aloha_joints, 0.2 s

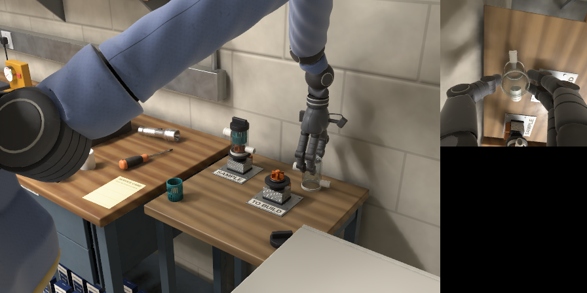R joints -38 132 0 94 -41 28 -33, 703 -696 83, 1 0 -100, -92 40 -1, 47, tips 0 -34 176, 15 35 178, -15 36 178. Torso joints 677. Camera -562 -653 726, 89 16 -43, 17 -98 -2
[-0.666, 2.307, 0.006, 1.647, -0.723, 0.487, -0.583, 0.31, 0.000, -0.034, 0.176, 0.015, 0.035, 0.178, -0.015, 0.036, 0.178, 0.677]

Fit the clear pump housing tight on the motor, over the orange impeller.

[-0.654, 2.317, -0.002, 1.647, -0.723, 0.502, -0.616, 0.21, 0.000, -0.017, 0.171, 0.015, 0.021, 0.175, -0.015, 0.022, 0.175, 0.677]
